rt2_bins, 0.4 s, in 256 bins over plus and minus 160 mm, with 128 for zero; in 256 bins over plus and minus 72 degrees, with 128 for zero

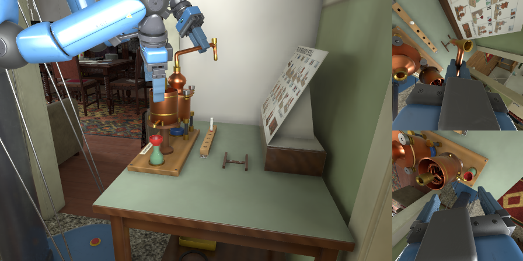R 401 -97 1039, -5 37 -93, 29 -88 -37, 94. L 548 93 1134, 48 -39 -79, 41 -69 59, 12. Base. Camera 473 -802 1176, 6 93 -35, 100 -6 2

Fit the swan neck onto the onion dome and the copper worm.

0 100 99 106 101 124 125 0 83 135 129 137 134 167 254 128 128 128
